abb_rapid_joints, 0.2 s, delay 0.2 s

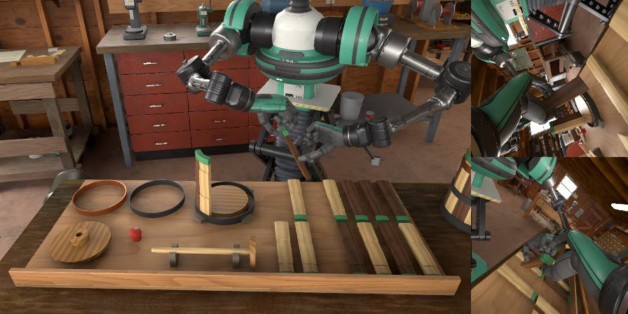R joints 74 9 -58 66 118 -92 -74, 433 98 1013, -27 32 -91, -59 69 41, 26, tips 15 27 124, 23 68 125, 6 68 125, -10 40 66, -21 39 59. L joints 22 75 -35 117 139 -54 -160, 398 140 925, 58 -68 -45, 76 65 0, 29, tips 15 -25 124, 24 -69 125, 7 -69 125, -10 -43 56, -22 -41 51. Torso joints 255. Base. Camera 1251 368 1440, -76 -39 -52, -45 90 -1
T_ROB_R: MoveAbsJ [74.1,8.9,-57.5,66.4,118.1,-91.9,-74.2], vmax, fine, tool0;
T_ROB_R: g_MoveTo 25.9;
T_ROB_R: Set_thumb [15.1,26.9,124.0];
T_ROB_R: Set_index [23.3,67.8,125.3];
T_ROB_R: Set_middle [6.3,67.7,124.9];
T_ROB_R: Set_ring [-10.4,39.9,66.0];
T_ROB_R: Set_little [-21.0,39.2,59.4];
T_ROB_L: MoveAbsJ [22.0,74.7,-35.1,116.6,139.4,-53.8,-159.9], vmax, fine, tool0;
T_ROB_L: g_MoveTo 28.8;
T_ROB_L: Set_thumb [15.2,-25.3,123.9];
T_ROB_L: Set_index [24.0,-69.1,125.0];
T_ROB_L: Set_middle [7.0,-69.1,124.8];
T_ROB_L: Set_ring [-10.1,-43.4,55.9];
T_ROB_L: Set_little [-21.8,-41.5,51.2];
Set_torso [255.5];
Set_base [0.0,0.0,0.0];

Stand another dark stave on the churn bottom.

T_ROB_R: MoveAbsJ [73.0,8.9,-57.9,67.0,117.3,-91.1,-74.6], vmax, fine, tool0;
T_ROB_R: g_MoveTo 26.0;
T_ROB_R: Set_thumb [15.2,27.0,124.3];
T_ROB_R: Set_index [23.3,67.2,125.3];
T_ROB_R: Set_middle [6.3,67.3,125.2];
T_ROB_R: Set_ring [-9.8,40.0,66.2];
T_ROB_R: Set_little [-21.1,38.7,59.7];
T_ROB_L: g_MoveTo 14.3;
T_ROB_L: Set_thumb [16.9,-46.2,117.7];
T_ROB_L: Set_index [22.6,-57.8,122.2];
T_ROB_L: Set_middle [6.3,-57.8,121.0];
T_ROB_L: Set_ring [-10.3,-43.7,55.6];
T_ROB_L: Set_little [-21.1,-40.6,52.0];
Set_base [0.0,-0.1,0.0];
